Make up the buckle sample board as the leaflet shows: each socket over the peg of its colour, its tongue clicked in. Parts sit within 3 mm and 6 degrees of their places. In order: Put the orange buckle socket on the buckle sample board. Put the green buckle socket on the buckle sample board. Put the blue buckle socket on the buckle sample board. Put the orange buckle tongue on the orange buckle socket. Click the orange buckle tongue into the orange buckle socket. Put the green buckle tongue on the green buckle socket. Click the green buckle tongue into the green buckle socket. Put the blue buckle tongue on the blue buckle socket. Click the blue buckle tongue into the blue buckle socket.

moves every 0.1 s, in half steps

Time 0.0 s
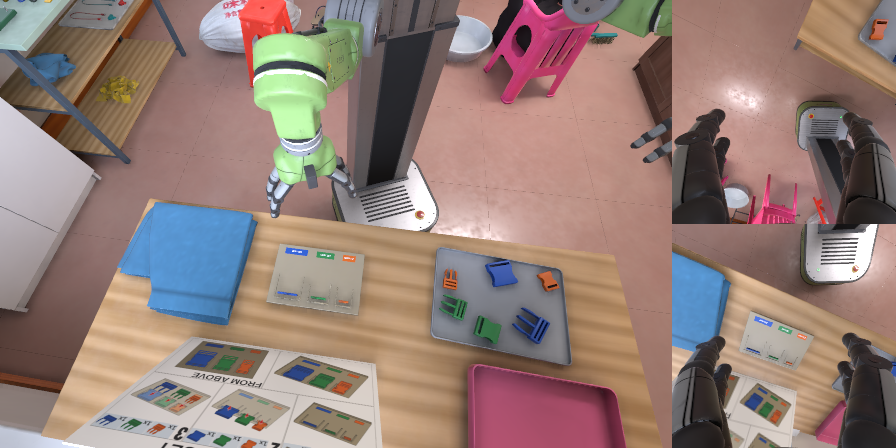C566 R486622319500600500596500527126t518426647i518574647m482574647r482426647e506587388 L668624349500600500404500473126t518574647i518426647m482426647r482574647e620583405

R498498502 L498498502
R498494502 L500494502
R500480502e500482500 L500480502e500482500
R500464502e500466500 L498462502e500466500
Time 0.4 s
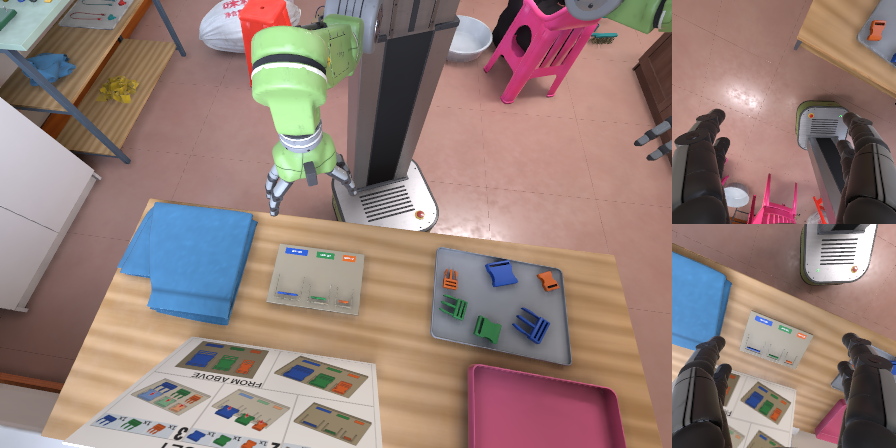C566 R486619319500600500596500527126t518426647i518574647m482574647r482426647e506586388 L668621349500600500404500473126t518574647i518426647m482426647r482574647e620581405

R498454502e500456500 L498454502e500456500
R498454502e500454500 L498454502e500454500
R498460502e500460500 L498460502e500460500
R498474502e500476500 L498476502e498472500
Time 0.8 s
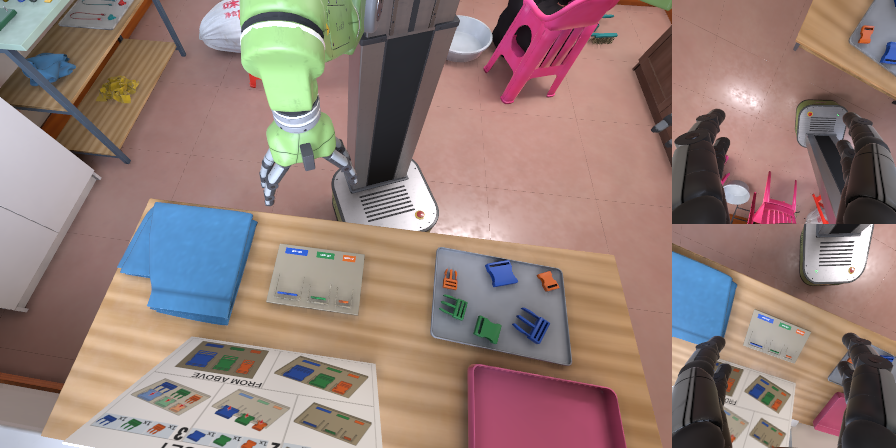C566 R486610319500600500596500527126t518426647i518574647m482574647r482426647e506576388 L668612349500600500404500473126t518574647i518426647m482426647r482574647e620571405

Le500488500
L500498502
R500500502
hold
hold
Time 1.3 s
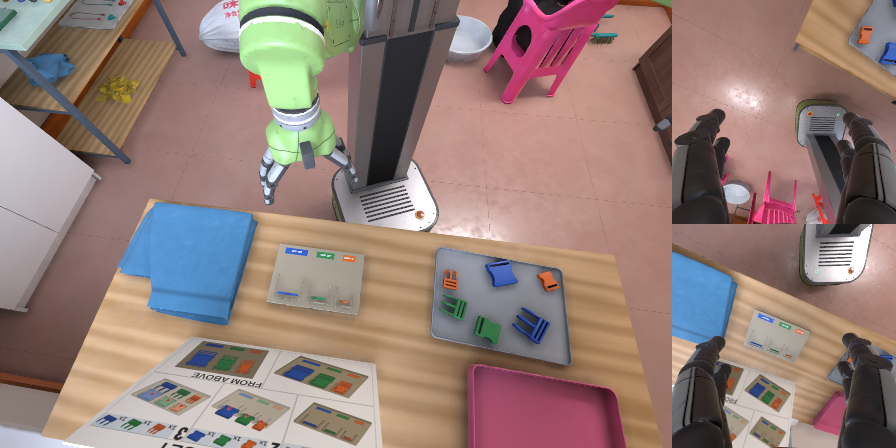C566 R486610319500600500596500527126t518426647i518574647m482574647r482426647e506575388 L668611349500600500404500473126t518574647i518426647m482426647r482574647e620570405

B501498498
B504490489
B508479477
B512468464
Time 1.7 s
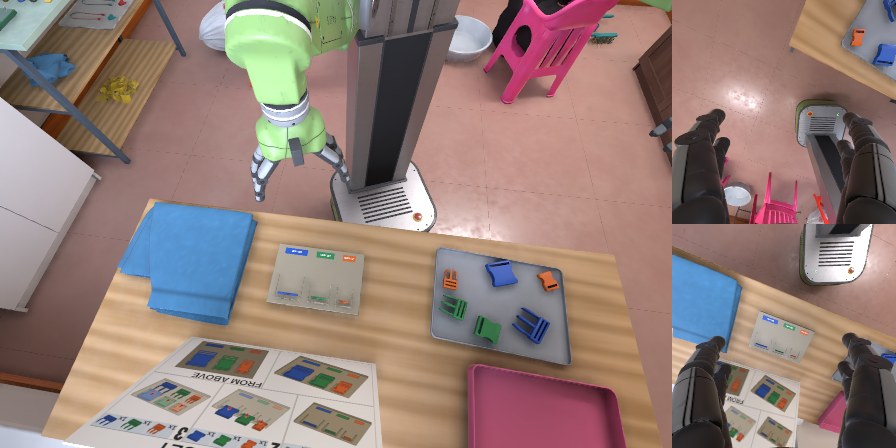C566 R480609319499600500597501524126t518426647i518574647m482574647r482426647e500575386 L663612343499600499403499476126t518574647i518426647m482426647r482574647e615570400

B515458454
B518449445
B520443438
B520441435
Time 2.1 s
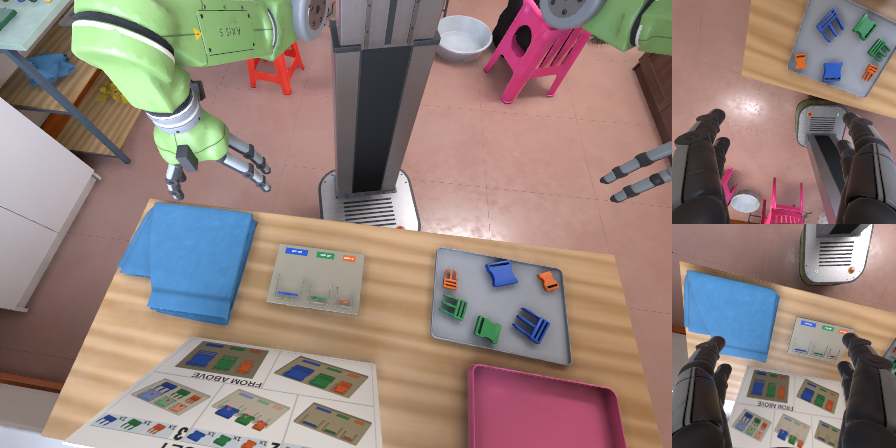C566 R443610318500600500600500508126t518426647i518574647m482574647r482426647e475575382 L627612312500600500400500492126t518574647i518426647m482426647r482574647e591570377

B520441435
B519443437
B518447442
B516454450
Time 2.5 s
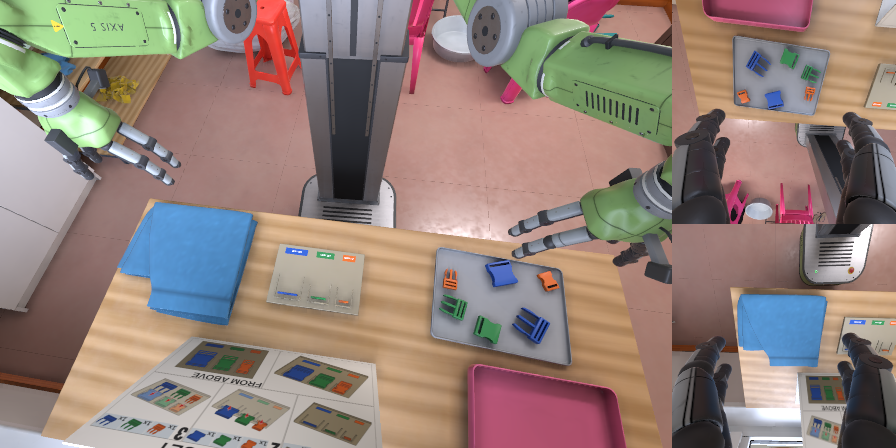C566 R402610327500600500599500489126t518426647i518574647m482574647r482426647e446575384 L582611287500600500401500511126t518574647i518426647m482426647r482574647e559570357

B513463459
B510474470
B506485483
hold
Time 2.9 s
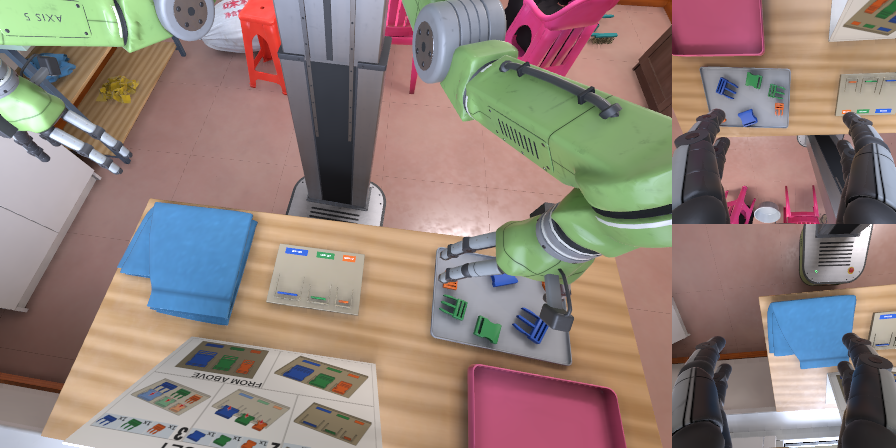C566 R381610334501600500598499480126t518426647i518574647m482574647r482426647e432575386 L556611277500600500402500521126t518574647i518426647m482426647r482574647e541570349

hold
hold
hold
hold
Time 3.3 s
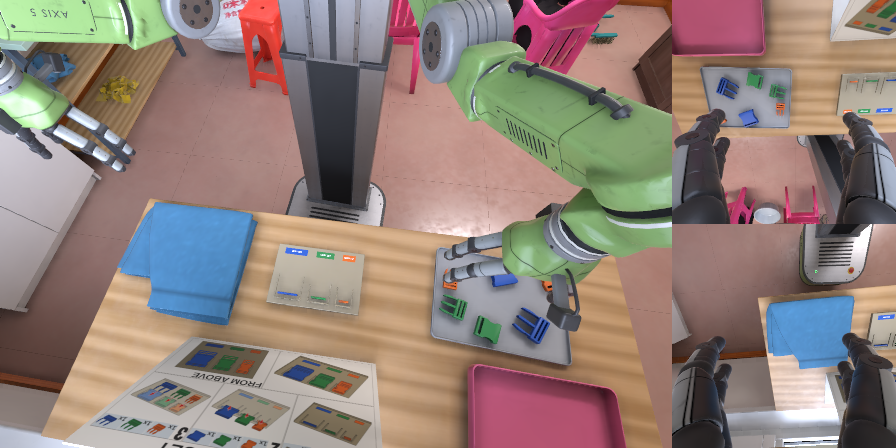C566 R384609334500600500598500480126t518426647i518574647m482574647r482426647e432575386 L559612277499600500402499520126t518574647i518426647m482426647r482574647e541570349

hold
hold
hold
hold
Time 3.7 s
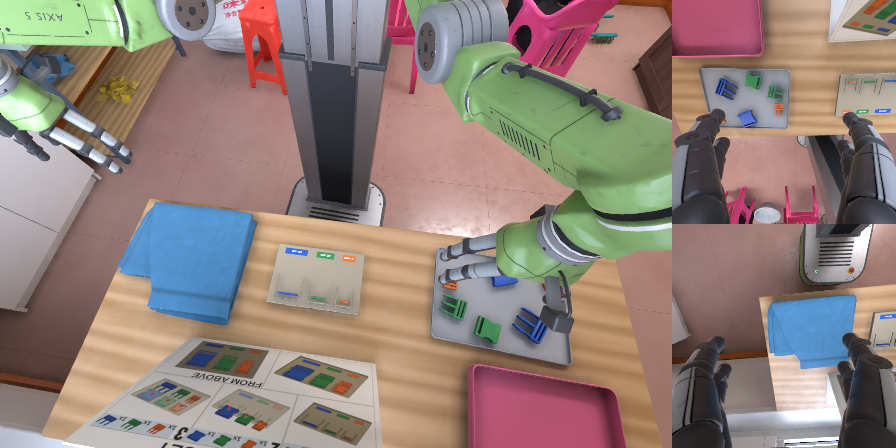C566 R382610334500600500598500480126t518426647i518574647m482574647r482426647e431575386 L557611277500600500402500521126t518574647i518426647m482426647r482574647e541570349

hold
L509504502t500495500i500505500m500505500r500495500
L513512503500498500500t500489500i500511500m500511500r500489500
L520520506500494500500t500488500i500512500m500512500r500488500
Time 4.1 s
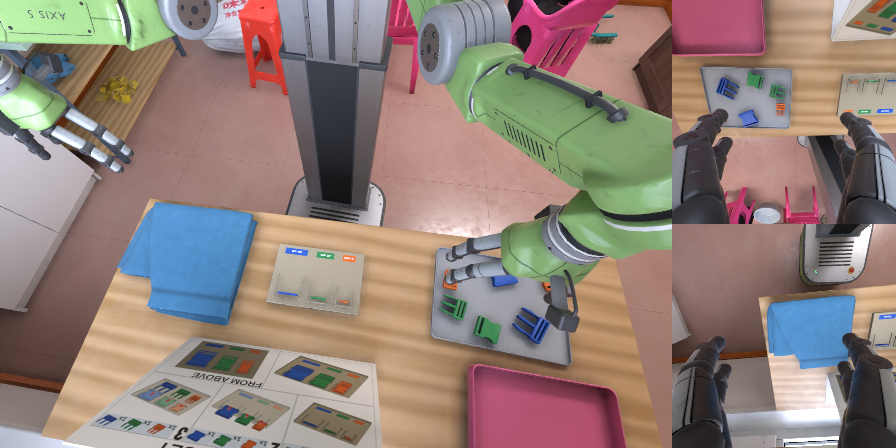C566 R383610334500600500598500480126t518426647i518574647m482574647r482426647e432575386 L560613277500600500402500520121t518569647i518431647m482431647r482569647e541571349

L526526509500494500500t500490500i500511500m500511500r500489500
L537534513500492500500t500493500i500511500m500511500r500489500
L546540513500492498500t500495500i500511500m500511500r500489500
L548542512500492498500t500495500i500511500m500511500r500489500
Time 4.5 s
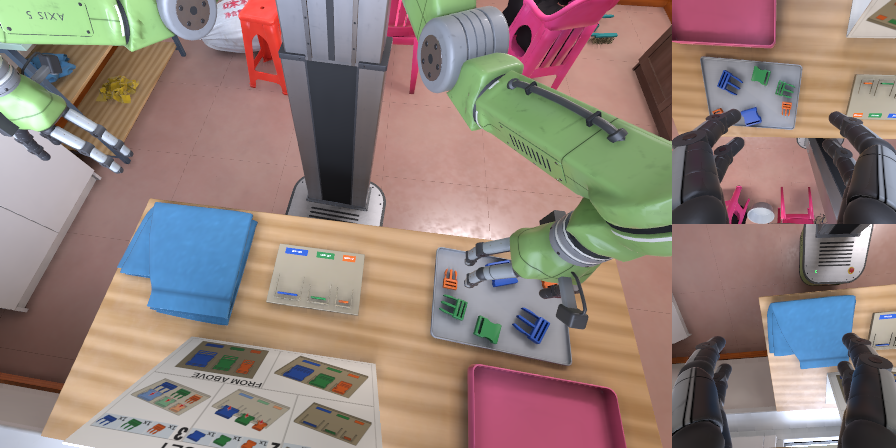C566 R382610334500600500598500480126t518426647i518574647m482574647r482426647e432575386 L567620279500600501401500514096t518557647i518446647m482446647r482554647e543575350

L548542512498490500500t500494500i500511500m500511500r500489500
L546542513498490500500t500493500i500511500m500511500r500489500
L546540513500490498500t500492500i500511500m500511500r500489500
L546540513500492498500t500491500i500512500m500512500r500488500
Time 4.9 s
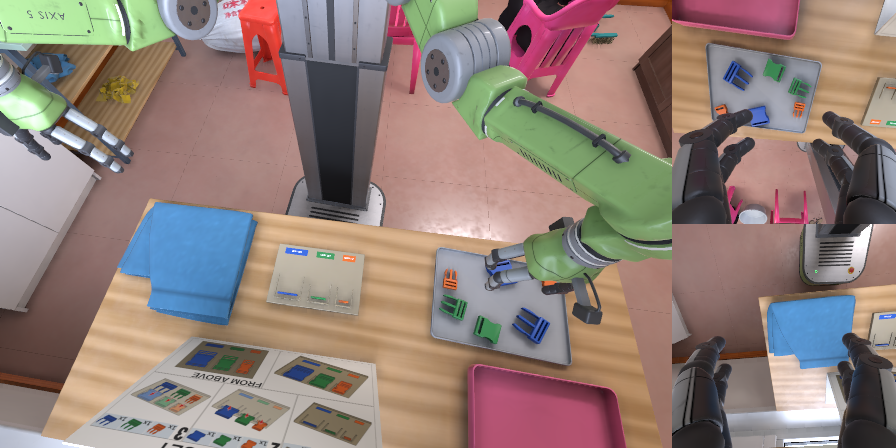C566 R382610334500600500598500480126t518426647i518574647m482574647r482426647e432575386 L577629281499600500400499507075t518549647i518458647m482458647r482542647e546579350

L546542513500492498500t500491500i500512500m500512500r500488500
L548542512500490498500t500491500i500510500m500510500r500490500
L546540513498490498500t500491500i500505500m500505500r500495500
Re500498500 L546540513498490498500t500488500i500504500m500504500r500496500e514522499
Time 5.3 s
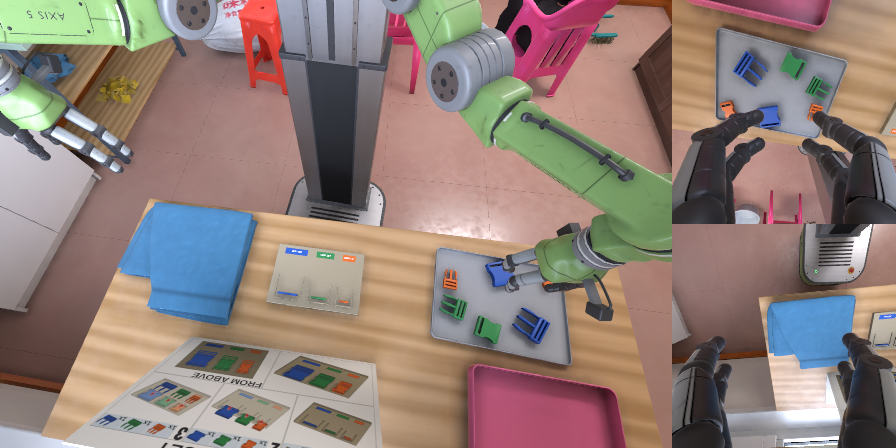C566 R382610334500600500598500480126t518426647i518574647m482574647r482426647e432575386 L587639283499600500400499500052t518538647i518470647m482470647r482530647e549583350

L546542513500490500500t500497500i500506499m500506499r500494499
L546542513500492500500t500487496i500522493m500522493r500478493
L545540511500492498500t500496500i500500499m500500499r500500499
L546540513500490498500t500489498i500509498m500509498r500491498
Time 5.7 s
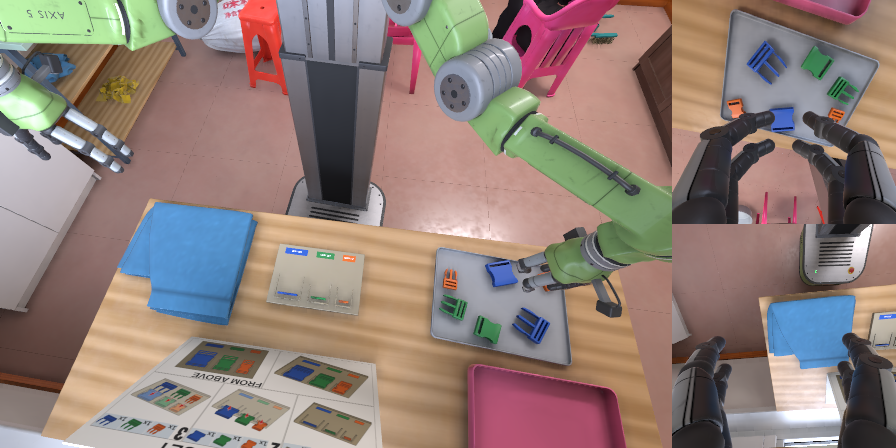C566 R382610334500600500598500480126t518426647i518574647m482574647r482426647e432575386 L598648286499600501400499493027t518526645i518483643m482483643r482517643e553586348

L546540513498490498500t500502501i500489503m500489503r500511503
L546542513498490498500t500502501
L544542513500492498500
L543540511500492498500
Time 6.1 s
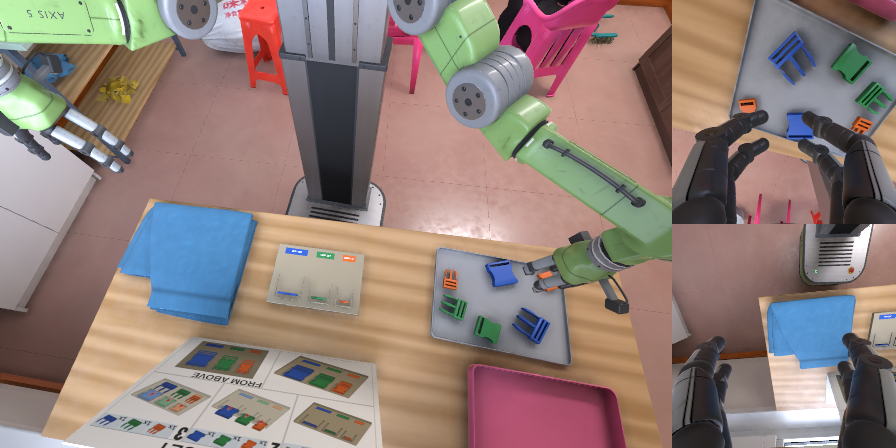C566 R383610334500600500598500480126t518426647i518574647m482574647r482426647e432575386 L608658288499600500401499486038t518527647i518474646m482474646r482526646e558588346

L545540511500490498500
L545542511498490498500
L543540511498492498500
L537534513500492498500
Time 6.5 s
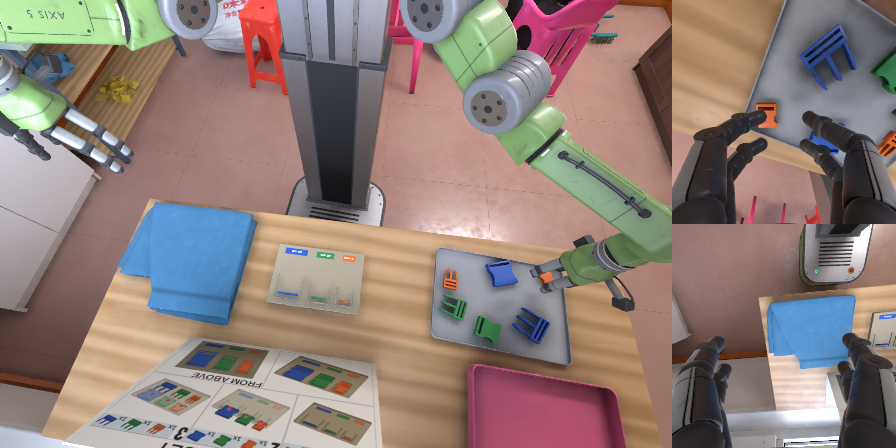C566 R383610334500600500598500480126t518426647i518574647m482574647r482426647e432575386 L618667290499600500402499479039t518528647i518473646m482473646r482527646e565588344

L530526508500494498500
L520516506500496498500
L511508504
hold
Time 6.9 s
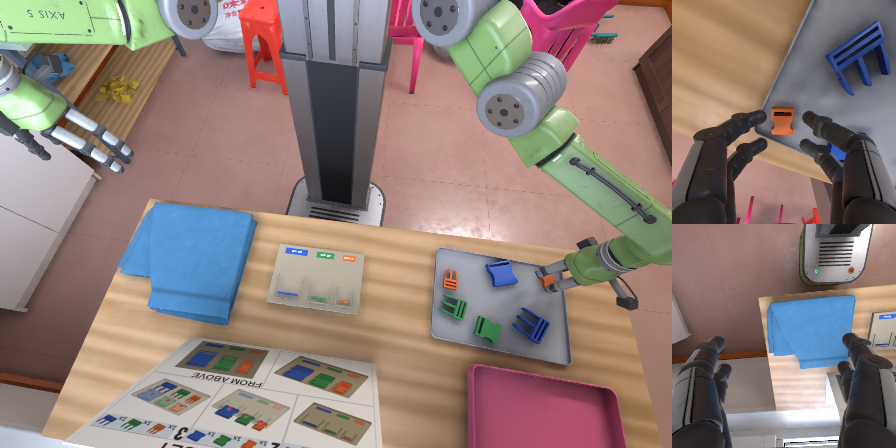C566 R383610334500600500598500480126t518426647i518574647m482574647r482426647e432575386 L623672291500600500403500475039t518528647i518473646m482473646r482527646e569587342

L498500502
L498498502
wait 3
L498498502
L497496503
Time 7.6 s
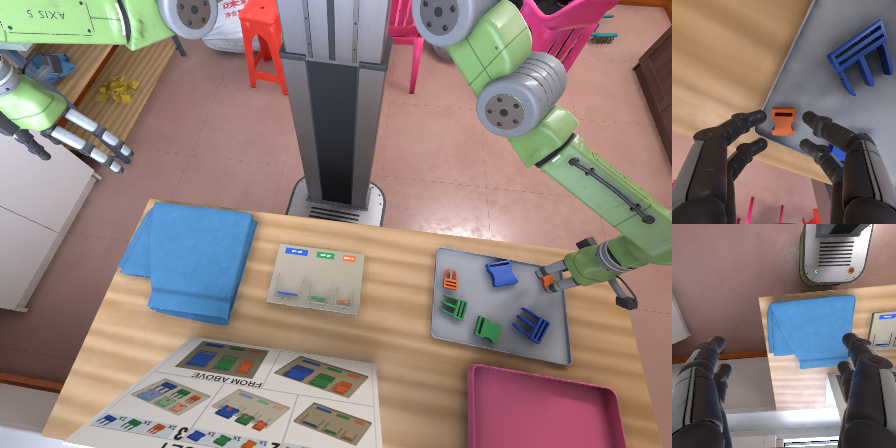C566 R383610334500600500598500480126t518426647i518574647m482574647r482426647e432575386 L623672292500600500403500475039t518528647i518473646m482473646r482527646e569587342

hold
hold
hold
L499510504
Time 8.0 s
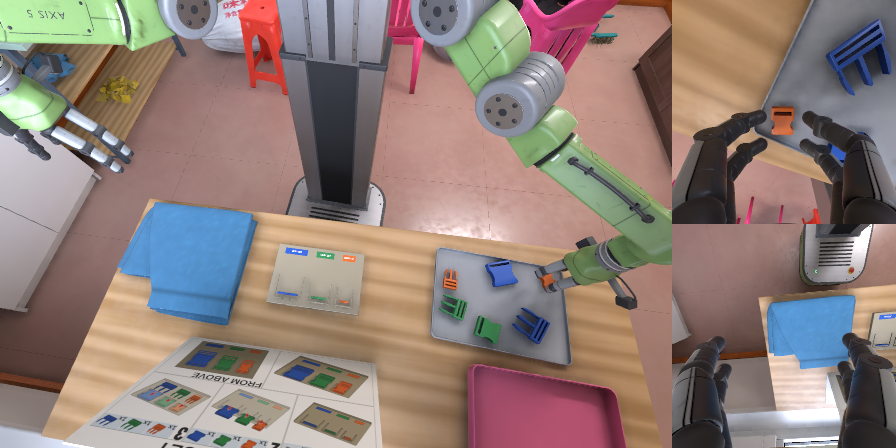C566 R383610334500600500598500480126t518426647i518574647m482574647r482426647e432575386 L623672292500600500403500475039t518528647i518473646m482473646r482527646e568588342

L499520506
L501522506
L501518504
L496512501
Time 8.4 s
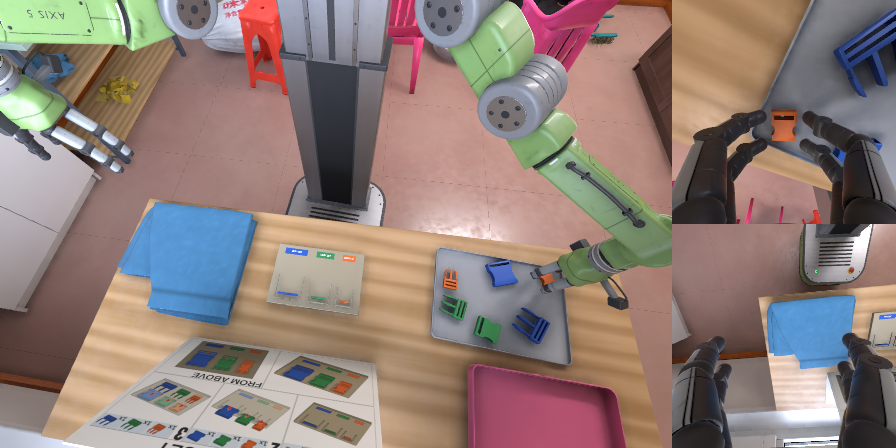C566 R383610334500600500598500480126t518426647i518574647m482574647r482426647e432575386 L623677292500600500403500475039t518528647i518473646m482473646r482527646e569588341

L490506500
L487502499
L487502499
L487504499
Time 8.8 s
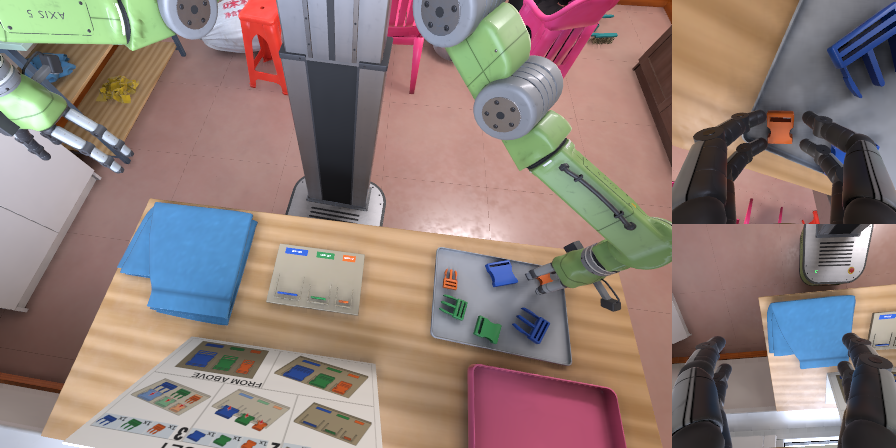C566 R383610334500600500598500480126t518426647i518574647m482574647r482426647e432575386 L620678292500600500403500475039t518528647i518473646m482473646r482527646e568589342

L489504498
L494508501
L497510503
hold
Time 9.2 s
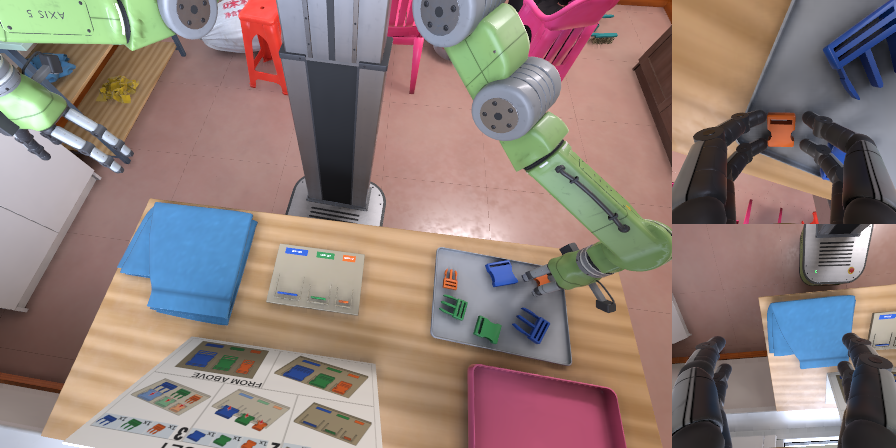C566 R382610334500600500598500480126t518426647i518574647m482574647r482426647e432575386 L619679291500600500403500475039t518527647i518473646m482473646r482527646e568589341

hold
Lt500501500
Li500499500r500501500
L498504502500500500500r500502501
L498500502
L498496502t500498500i500502500m500502500r500499500
Lt500495500i500504500m500504500r500496500
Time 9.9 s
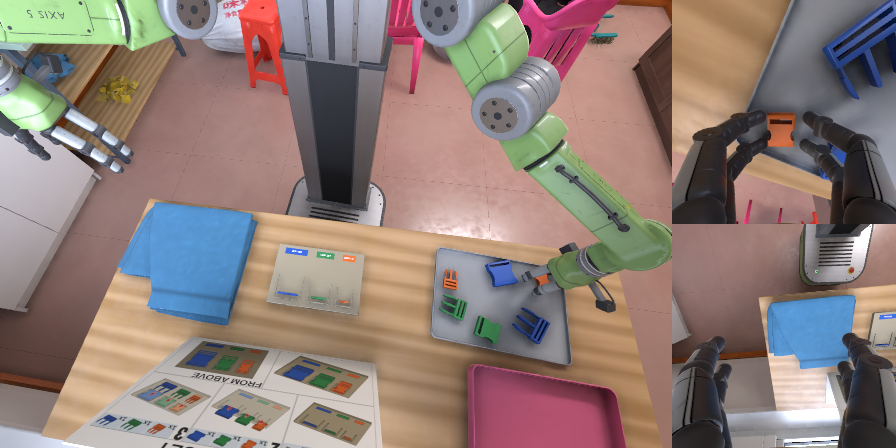C566 R383610334500600500598500480126t518426647i518574647m482574647r482426647e432575386 L619679291500600500403500475040t518528647i518472646m482473646r482527647e568589342

L500496502m500504500r500495500
Lt500495500i500504500m500504500
Lt500499500i500501500m500501500r500499500
Lt500496499i500506499m500506499r500495499
Lt500493498i500511497m500510497r500490497
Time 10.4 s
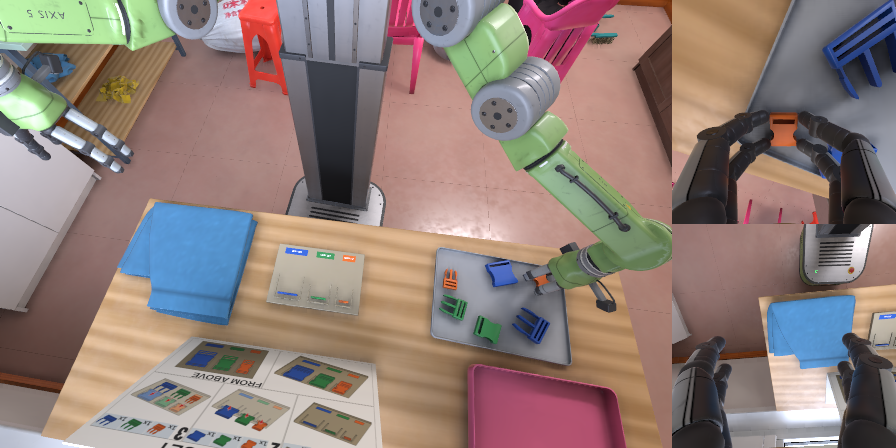C566 R383610334500600500598500480126t518426647i518574647m482574647r482426647e432575386 L619679291500600500403500475030t518522647i518476646m482477646r482523646e567589342

Lt500491497i500513496m500513496r500487496
hold
hold
L498492502
L498482502
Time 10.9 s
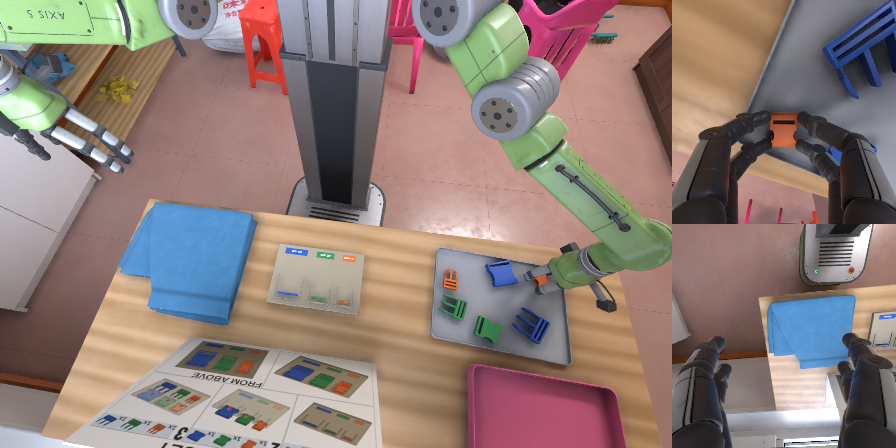C566 R383610334500600500598500480126t518426647i518574647m482574647r482426647e432575386 L619678291500600500403500475027t518521646i518478646m482478646r482522646e567589342

L492468502
L480456502500502500500
L459456500500504500500
L434464500500506502500
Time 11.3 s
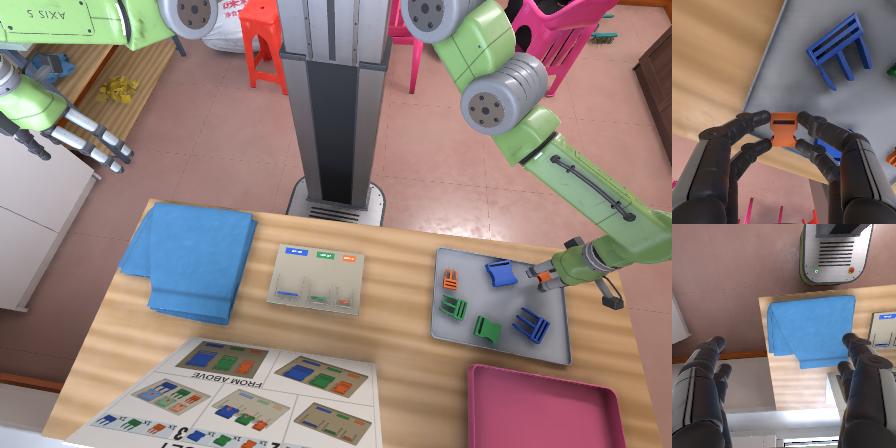C566 R383610334500600500598500480126t518426647i518574647m482574647r482426647e432575386 L615671291500600500403500477027t518521646i518478646m482478646r482522646e562590345

L403472498500508502500
L381476497500512500500e431516541
L371480499500512500500e432516545
L369486499500512502500e441510541
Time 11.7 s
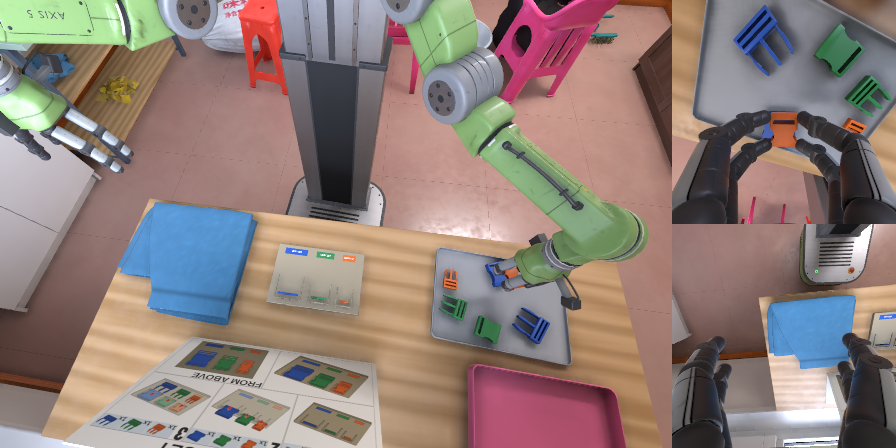C566 R382610334500600500598500480126t518426647i518574647m482574647r482426647e432575386 L592665290501600499401501484027t518521646i518478646m482478646r482522646e548593354

L369490497500512502500e453506537
L371494497500512502500
L371500497501512504500
L371502497501512504500
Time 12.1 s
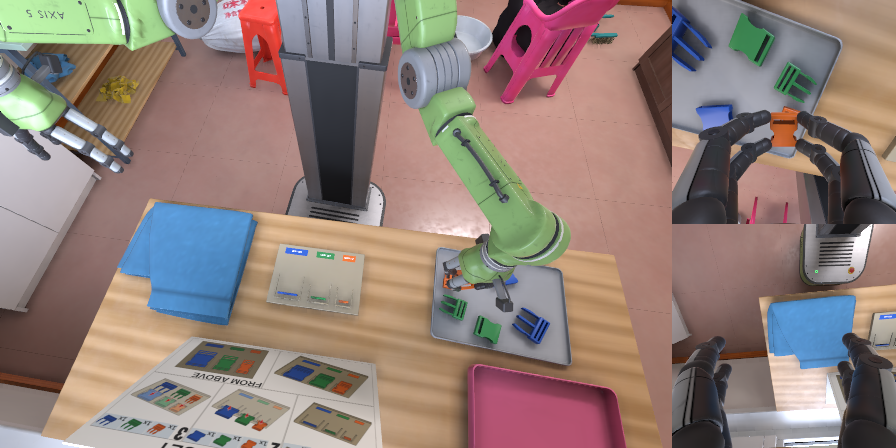C566 R382610334500600500598500480126t518426647i518574647m482574647r482426647e432575386 L564663289501600500400501493027t518521646i518478646m482478646r482522646e539593362

L369504497500512502500
L369508497500512502500
L371514497500512502500
L371518497499512504500
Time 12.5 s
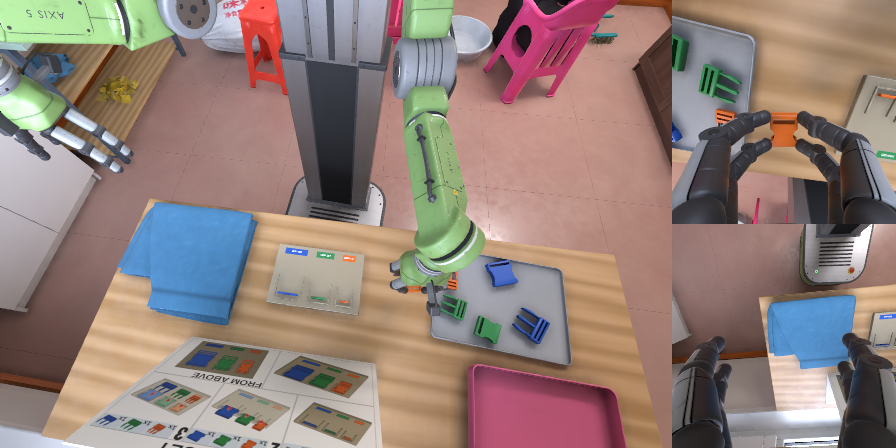C566 R382610334500600500598500480126t518426647i518574647m482574647r482426647e432575386 L536665288501600500400501502027t518521646i518478646m482478646r482522646e535593364

L371520497499512504500
L375522498500512502500
L391524499500510502500
L412524500499508504500
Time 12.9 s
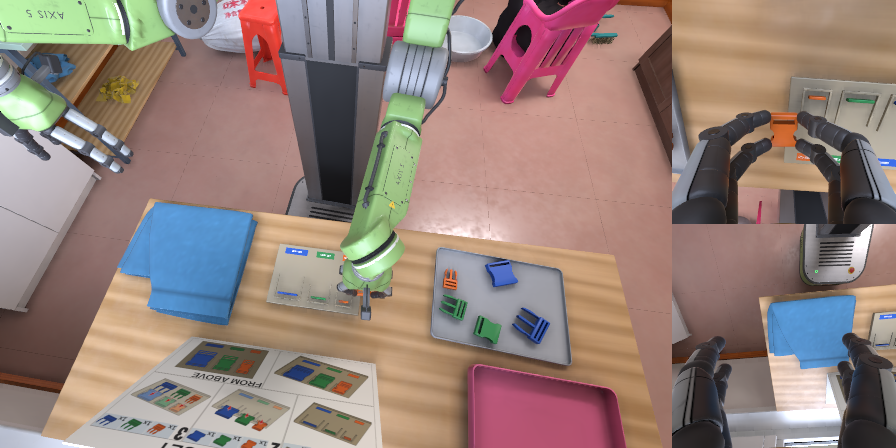C566 R382610334500600500598500480126t518426647i518574647m482574647r482426647e432575386 L510670287501600500401501511027t518521646i518478646m482478646r482522646e531593359

L440518498499506504500
L465514499
L484506501
hold
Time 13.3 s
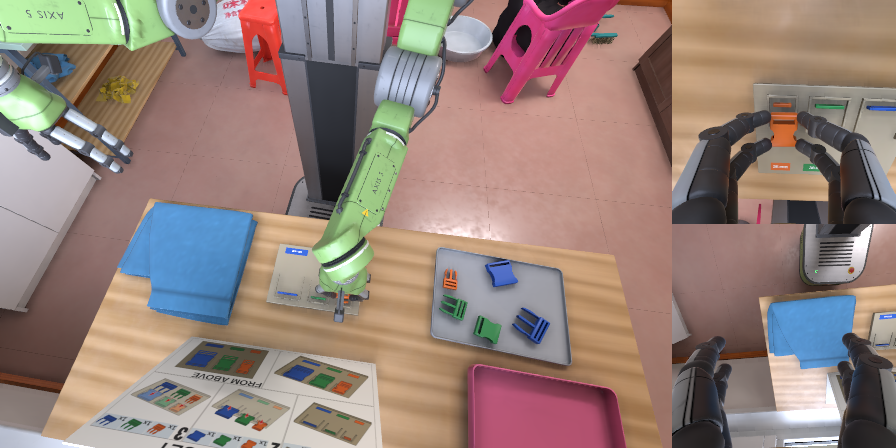C566 R382610334500600500598500480126t518426647i518574647m482574647r482426647e432575386 L501673286500600500401500513027t518521646i518478646m482478646r482522646e528593356

L500500502
hold
L502500500500502500500
L503500493
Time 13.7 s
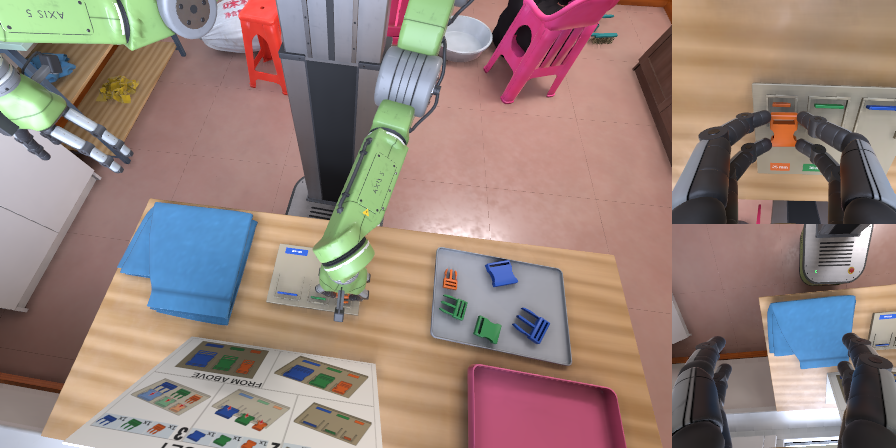C566 R382610334500600500598500480126t518426647i518574647m482574647r482426647e432575386 L501673286500600500401500514027t518521646i518478646m482478646r482522646e528593356

L503502487500502500500
L501504485
L502506489500502500500
L503504495
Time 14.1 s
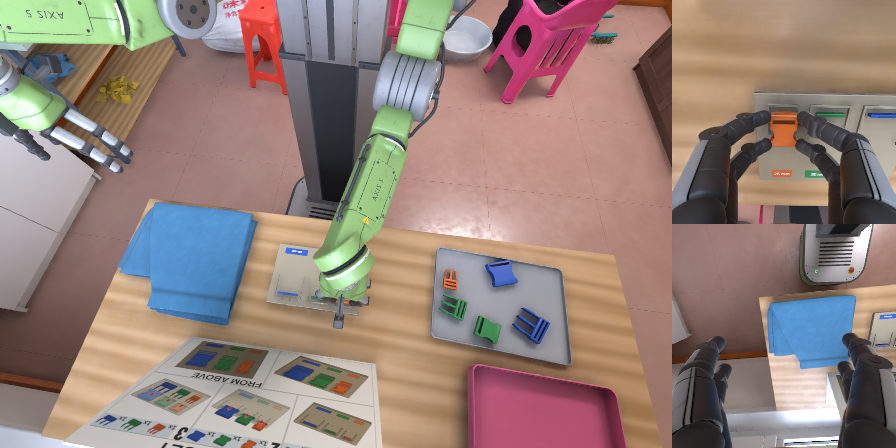C566 R382610334500600500598500480126t518426647i518574647m482574647r482426647e432575386 L501674283500600500401500515027t518521646i518478646m482478646r482522646e527593353

L502502500
L500504502498500500500
L500506502
L502508502
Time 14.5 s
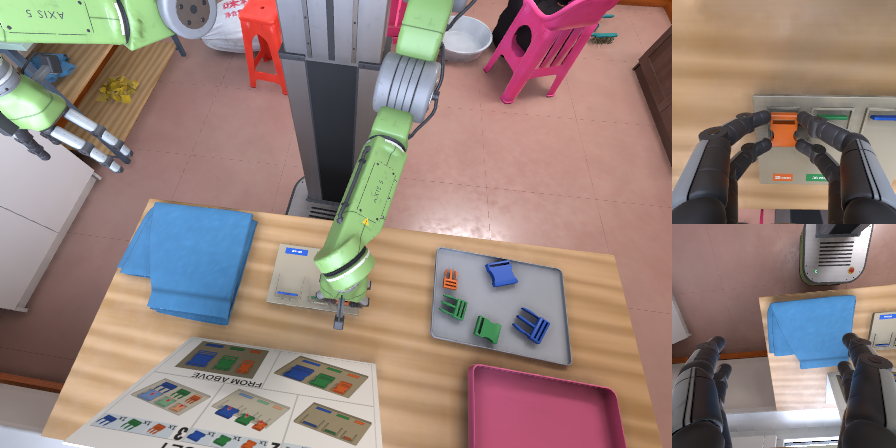C566 R382610334500600500598500480126t518426647i518574647m482574647r482426647e432575386 L501676283500600500401500515027t518521646i518478646m482478646r482522646e527593353

L502506502
hold
L500500502
hold
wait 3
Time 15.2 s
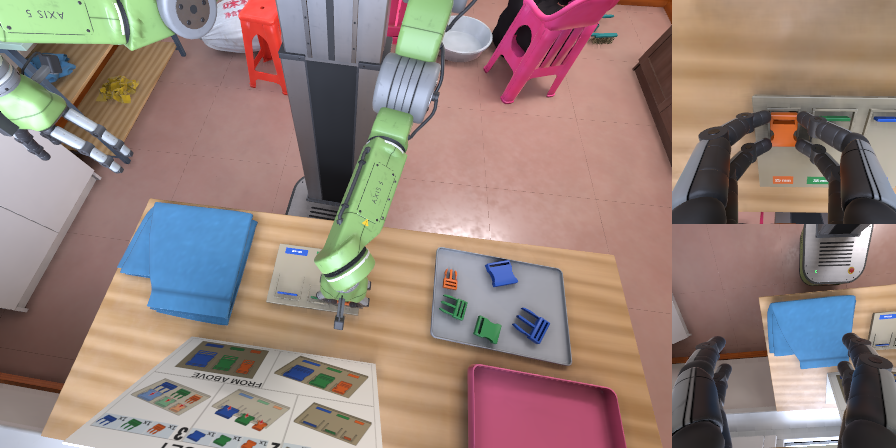C566 R382610334500600500598500480126t518426647i518574647m482574647r482426647e432575386 L501677283500600500401500515027t518521646i518478646m482478646r482522646e527594353

hold
L502500502
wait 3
Lt500496499i500506499m500506499r500494499
Lt500499500i500501500m500501500r500499500
Lt500501500i500499500m500499500r500501500
Lt500502500i500499500m500499500r500502500
Lt500502500i500498500m500498500r500502500
Lt500503500i500497500m500497500r500503500
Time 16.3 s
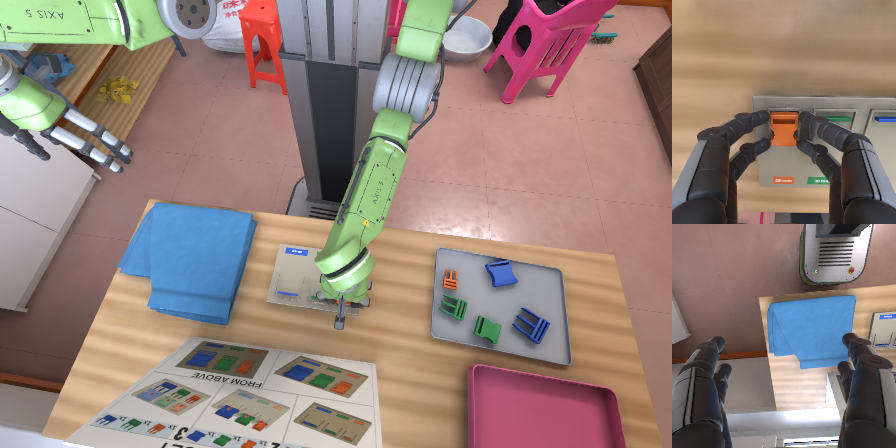C566 R382610334500600500598500480126t518426647i518574647m482574647r482426647e432575386 L501677283500600500401500515032t518524646i518476646m482476646r482524646e527594353

hold
Lt500502500
Lm500499500r500501500
Lt500501500m500499500r500501500
L502494502t500501500
L502488502
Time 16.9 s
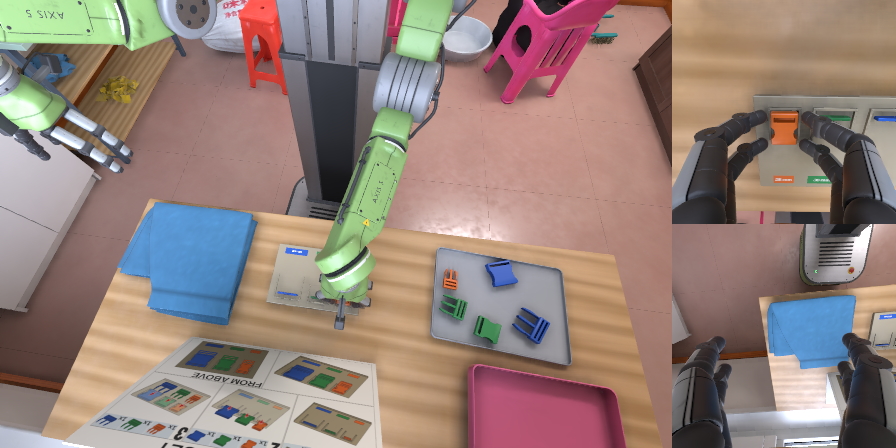C566 R382610334500600500598500480126t518426647i518574647m482574647r482426647e432575386 L501676283500600500401500515038t518527647i518473646m482473646r482527647e528593353

L504476501500502500500
L510462500500508500500e505498505
L525454495500518500500t500506500i500494500m500494500r500506500e508500507
L547458490502530500500t500508500i500492500m500492500r500508500
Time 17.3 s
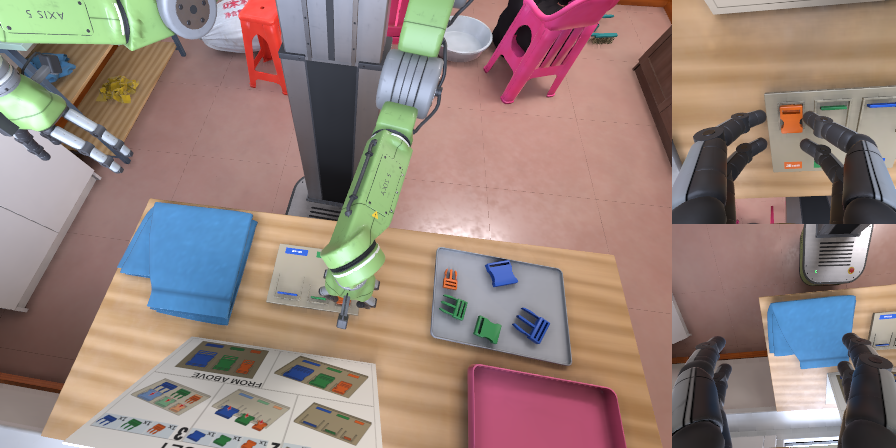C566 R382610334500600500598500480126t518426647i518574647m482574647r482426647e432575386 L505668282500600499403500525043t518530647i518471646m482471647r482529647e529593355

L572464485502546500500
L595470478500562500500t500503500
L609476475500572500500
L615482476502576498500
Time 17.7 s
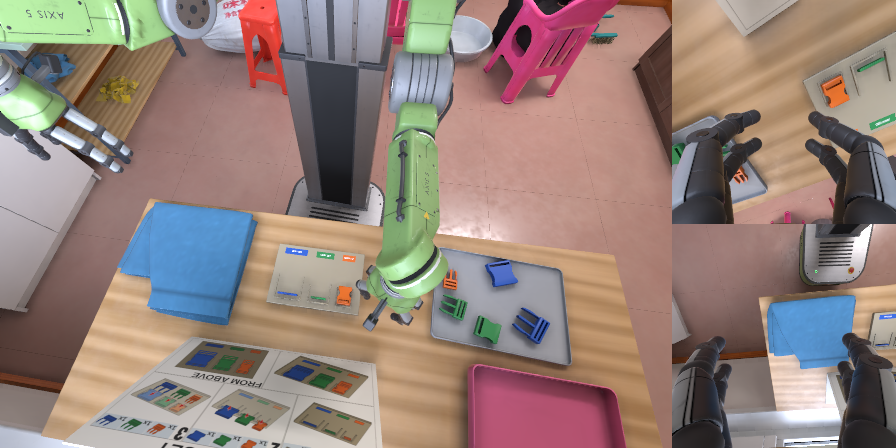C566 R382610334500600500598500480126t518426647i518574647m482574647r482426647e432575386 L526662277499600500426499567053t518535647i518466646m482466646r482534647e533593355

L615488474502578498500
L613496474500576498500
L613502474500576498500
L615508474500576498500
